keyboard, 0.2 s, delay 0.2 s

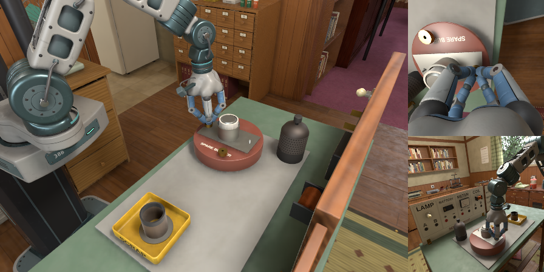R -2 480 693, 7 100 -4, -11 5 99, 9, tips 0 -13 158, 12 0 158, 0 15 159, -13 0 158. Camera 584, -2 63 78, 100 3 0

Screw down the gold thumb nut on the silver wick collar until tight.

> a1 f4 s1 i1 e9 x2
